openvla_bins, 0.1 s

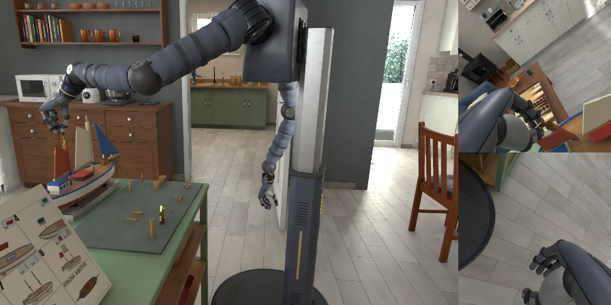R 227 278 1632, 57 80 17, -76 43 49, 31, tips 15 24 124, 21 70 125, 4 70 125, -12 70 122, -28 73 110. L -586 -78 1078, -2 95 30, 100 4 -6, 0, tips 15 -38 124, 24 -52 125, 6 -52 125, -10 -41 57, -21 -41 52. Base. Camera 1286, 1 -96 -27

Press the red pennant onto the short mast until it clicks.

128 128 128 128 128 128 83 128 128 128 128 128 128 128 128 128 128 128 128 128 128 128 128 128 128 128 132 129 0 128 128 128 128 128 128 128 128 128 128 128 128 128 127 128 128 128 128
